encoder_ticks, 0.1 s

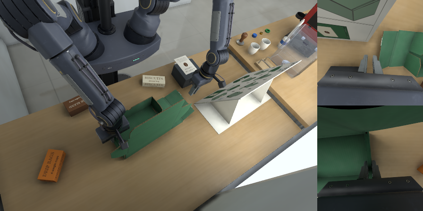R joints 3 46 3 97 -35 42 21, 492 -199 61, 0 0 -100, 10 -100 0, 9. L joints 10 38 -1 106 -13 34 5, 451 229 65, 2 -21 -98, 10 -97 21, 14. Torso joints 508. Base. Camera 766 -285 817, -37 37 -85, 51 85 15
2081,2570,2087,3153,1655,2529,2286,9,2162,2485,2035,3253,1904,2432,2104,14,508,0,0,2048

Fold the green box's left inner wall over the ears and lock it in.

2080,2571,2086,3153,1655,2530,2288,7,2163,2492,2034,3252,1903,2426,2104,14,508,0,0,2048
